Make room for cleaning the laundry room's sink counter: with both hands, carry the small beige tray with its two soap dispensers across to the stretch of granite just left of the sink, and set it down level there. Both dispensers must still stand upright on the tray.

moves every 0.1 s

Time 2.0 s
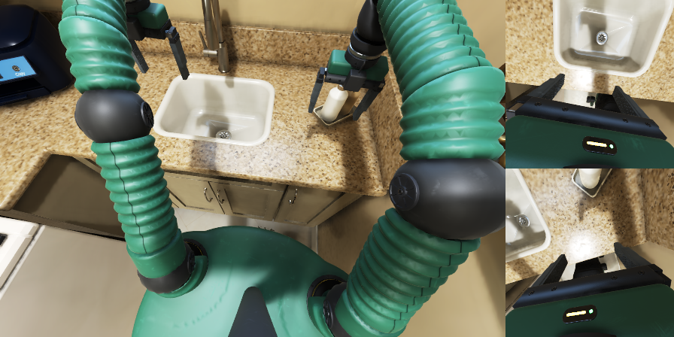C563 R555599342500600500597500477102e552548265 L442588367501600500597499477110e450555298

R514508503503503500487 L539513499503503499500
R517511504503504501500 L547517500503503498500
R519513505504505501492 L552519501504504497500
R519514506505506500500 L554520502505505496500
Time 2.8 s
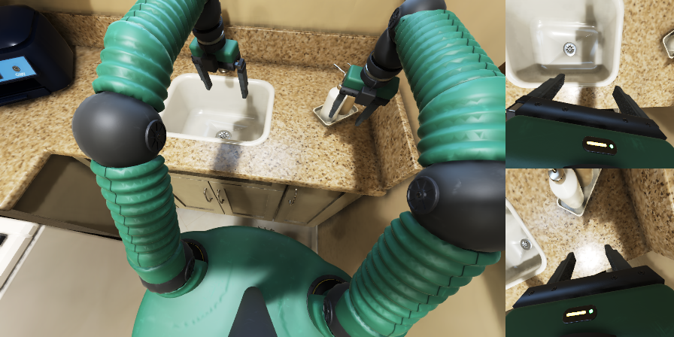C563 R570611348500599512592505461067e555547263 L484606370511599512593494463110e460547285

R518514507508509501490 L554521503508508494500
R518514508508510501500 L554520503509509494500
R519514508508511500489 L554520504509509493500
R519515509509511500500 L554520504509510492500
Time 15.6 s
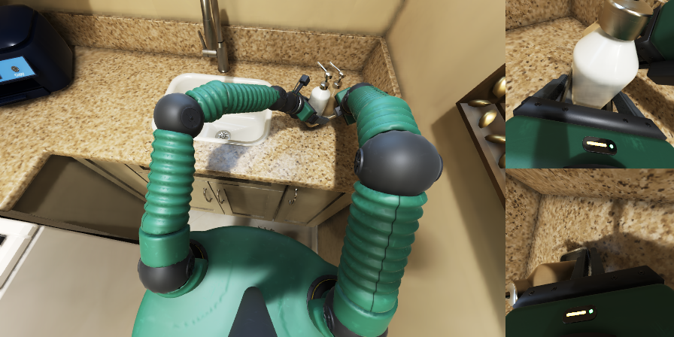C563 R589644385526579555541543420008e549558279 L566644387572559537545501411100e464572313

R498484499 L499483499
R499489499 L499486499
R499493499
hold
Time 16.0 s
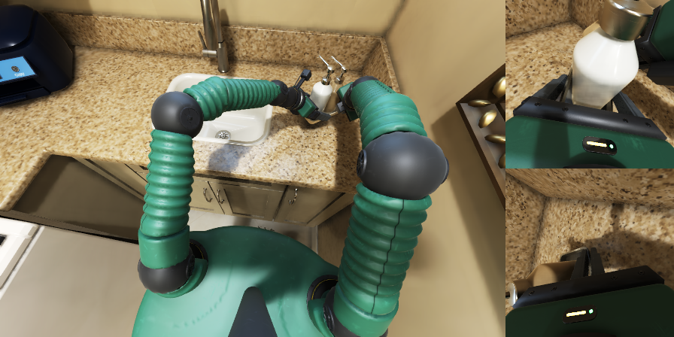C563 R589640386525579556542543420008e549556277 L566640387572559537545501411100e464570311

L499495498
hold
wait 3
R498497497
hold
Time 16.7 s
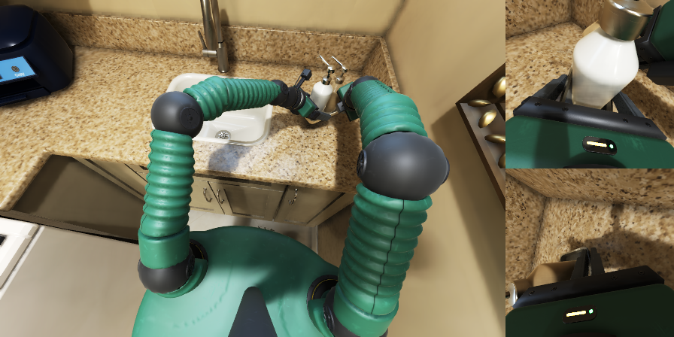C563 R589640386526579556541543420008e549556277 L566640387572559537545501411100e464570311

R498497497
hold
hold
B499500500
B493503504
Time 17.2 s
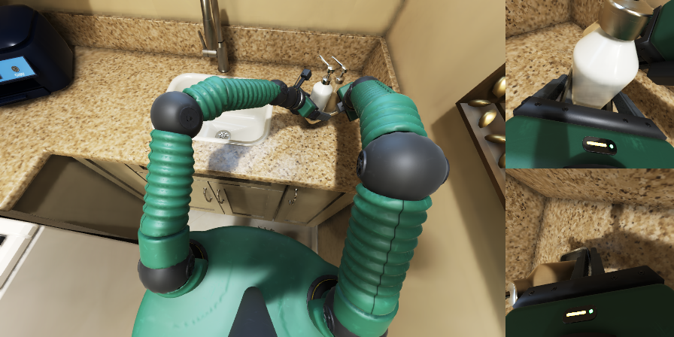C563 R588640385526579556541543420008e548556277 L566640387572559537545501411100e464570311

B481508510
B468514517
B457519522
B450522526
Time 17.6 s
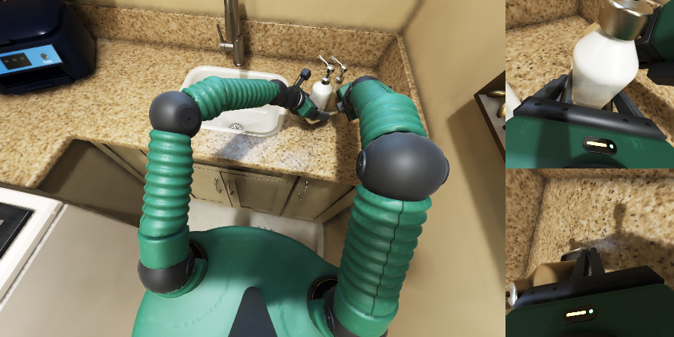C563 R587640385525579556541543420008e549556278 L565640387572560537545501411100e465569314

B446523528
B446523529
B450521527
B457517523
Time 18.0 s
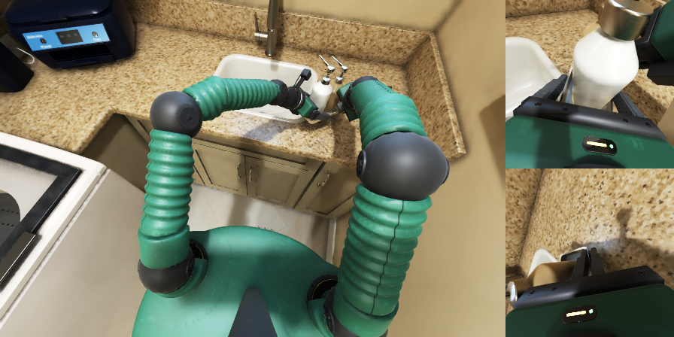C563 R589639386526579556542543420008e552556279 L566640387572559537545501411100e468570314

B467513517
B480508511
B494503505
B503501508
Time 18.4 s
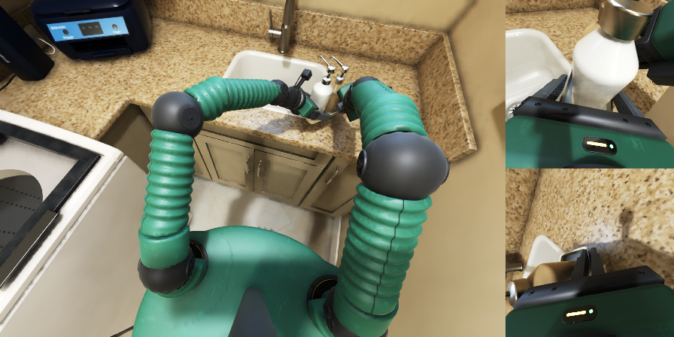C563 R589639386526579556542543420008e550556278 L567640388572559537545501411100e466570312

B509502519
B514505532
B519507543
B522508552
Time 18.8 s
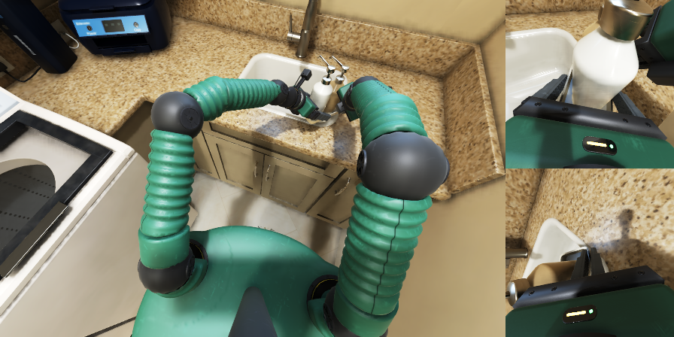C563 R588639386525579556541543420008e549556276 L566640388571560537545501411100e465570311

B526509561
B529510568
B530510573
B531511576
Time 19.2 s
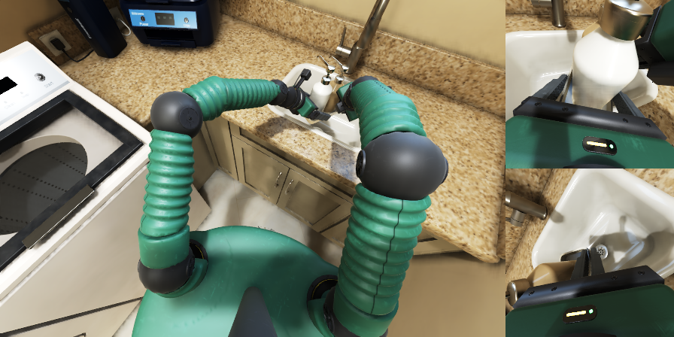C563 R588640385526579555541543420008e548556277 L565640387572560536545501411100e463570311

B532511577
B531511576
B529510572
B527510566
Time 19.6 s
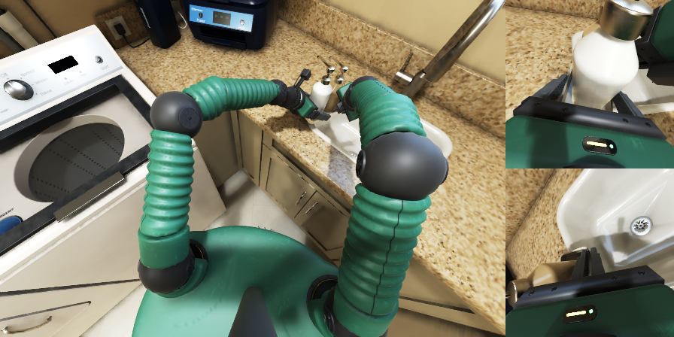C564 R588640385526579555541543420008e550556274 L566640387572559536545501411100e466570310

B525509559
B521507551
B517505541
B512504529
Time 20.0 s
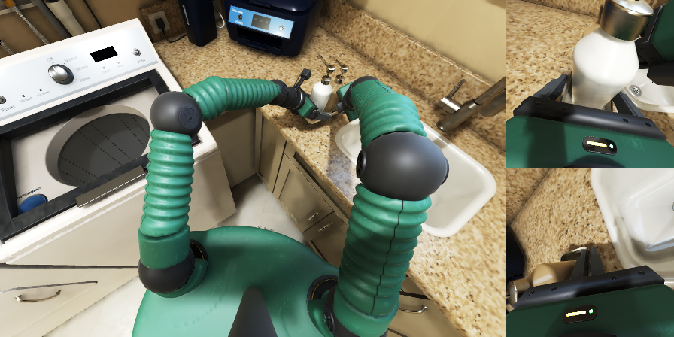C564 R589640385526579555542543420008e549556275 L566640387572559536545500411100e466570310

B507502516
hold
hold
hold
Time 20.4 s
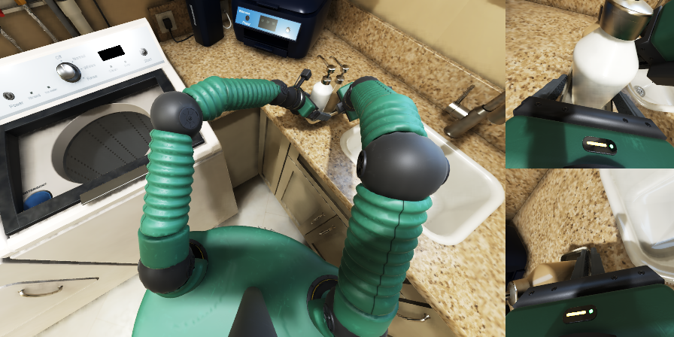C563 R588639385526579556542543420008e549556277 L566640387572559537545501411100e464570311

hold
hold
hold
hold
hold
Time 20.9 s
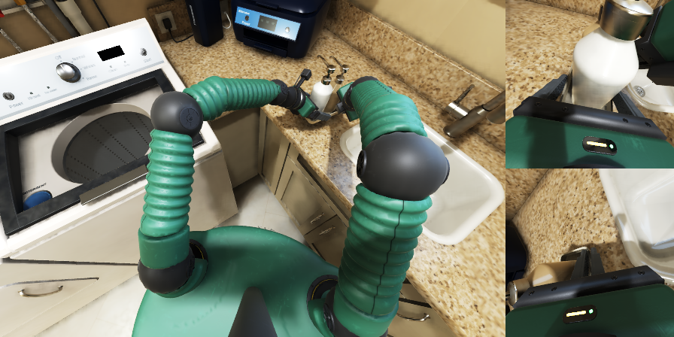C563 R588639385526579556541543420008e549556277 L566640387572559536545501411100e464570311

R500498501500500500500 L499496501500500500500
R500498506 L500496506
R501498514 L501497513
R501499520 L501498519
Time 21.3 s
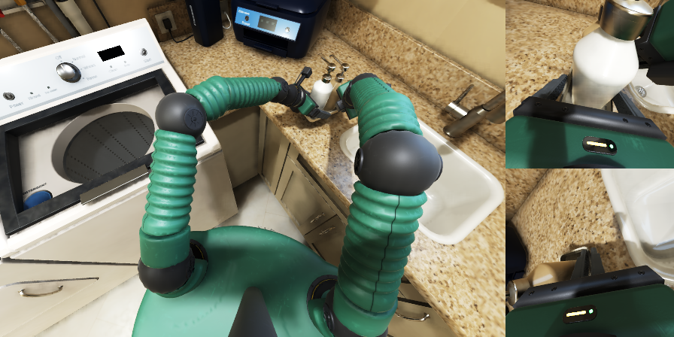C563 R589640389526580555542542419008e549559280 L566640391571560536544501410100e466572313

R502502523 L502500523
R502505523 L502503523
R502508517 L502507517
R501511510 L500510509
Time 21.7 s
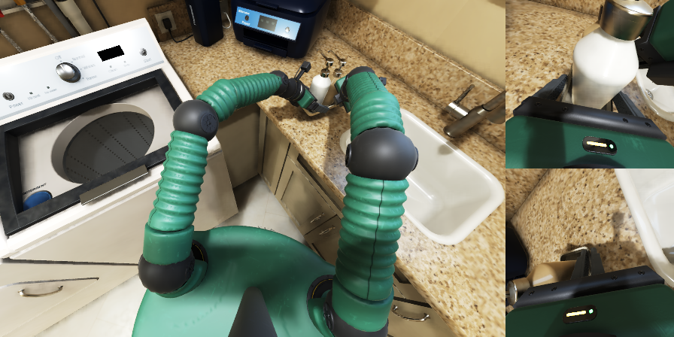C563 R590643398526580554541542419008e550567287 L567643400571560536544501410100e470580316

R499511503 L499510503
R499508500 L499507499
R499506498 L498504498
R499503498 L498501498
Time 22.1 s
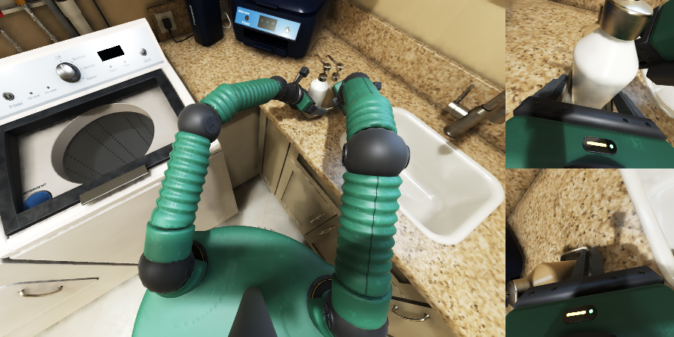C563 R590648399526579555542542420008e551569289 L568648401571560537545501411100e470584318

hold
R499501498500500501510 L499501498499500500511
L499500498
hold
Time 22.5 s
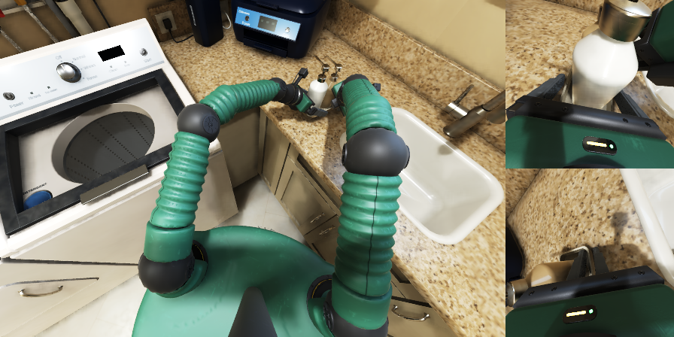C563 R590648400526579556542543420018e551569290 L568649401572559537545501411110e470584319

hold
hold
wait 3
L499499498
R500499499
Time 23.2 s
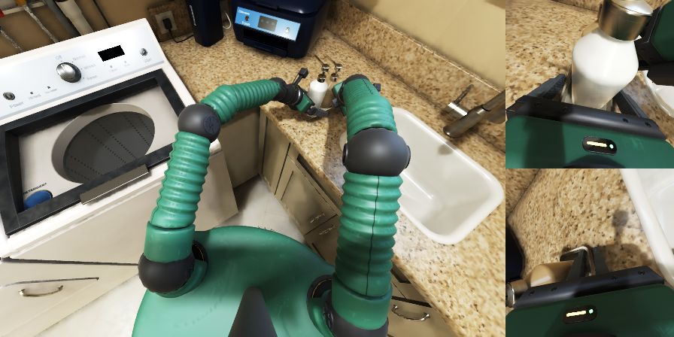C563 R590649400525579556542543420018e551569290 L568649401572559536545501411110e470584319

hold
hold
hold
R499496498 L496497497
R500494496 L493495495
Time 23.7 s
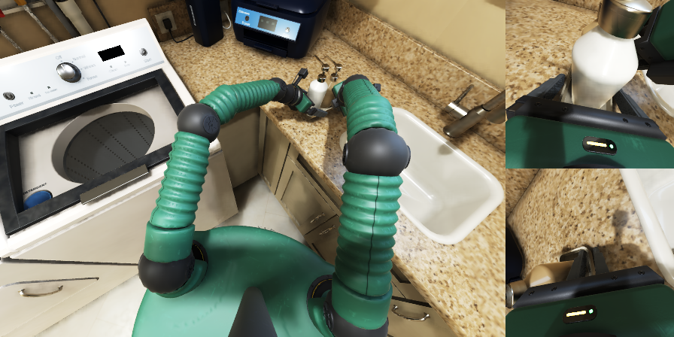C563 R590649399525579556542543420018e551569290 L567649401572560536545501411110e470584319

R501491492 L487491493500500501500
R502488488 L482487491500500502500
R504485481 L476483487498500505500
R506483473500500500503 L470480484495500508500
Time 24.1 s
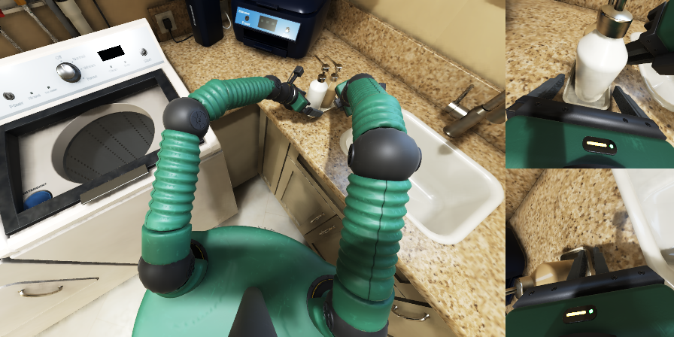C563 R591645395525579556542543420018e552564286 L560645397570562536545501411110e465576316

R507479463 L466475481493500512500
R507475457500500500522 L463471480492500515500
R503471455 L464469480492500516500
R499469457500501500520 L467469482493500515500
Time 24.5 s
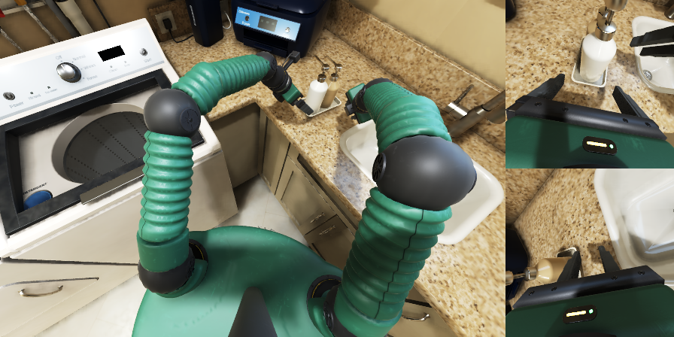C563 R594635379525579556542544420043e552552272 L546634390557577529545501411110e465564306

R494470464 L473474486495500511500
R493473473499500500505 L479479490496500507500
R493480483 L487486493497500505500
R495487490 L492490496
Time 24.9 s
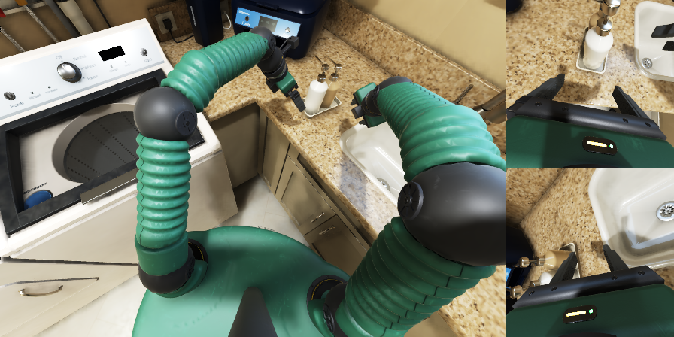C563 R592625369525578557542544421060e550545259 L538626387548584525545501411110e466559302

R497493495 L497495497
hold
hold
R500498499
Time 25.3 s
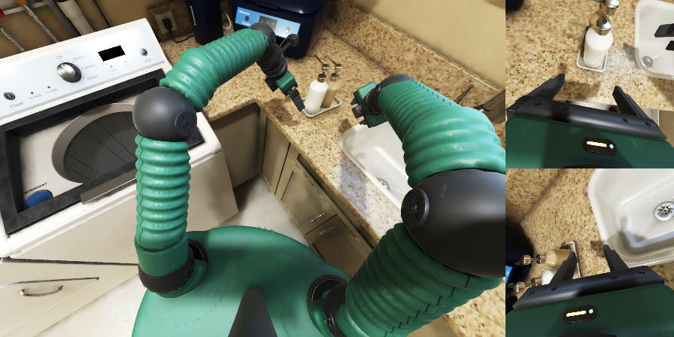C563 R591623367525579556542543420060e550544258 L537625386547585524545501411110e466559301

hold
hold
hold
hold
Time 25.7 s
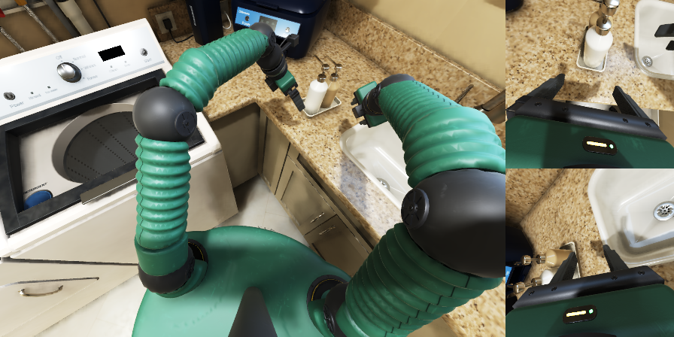C563 R591623367525579556542543420060e550544258 L537625386547585524545501411110e466559301

hold
hold
hold
hold
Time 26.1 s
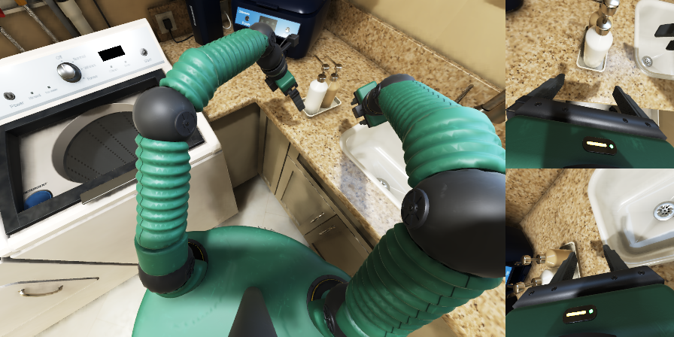C563 R591623367525579556542543420060e550544258 L537625386547585524545501411110e466559301

done
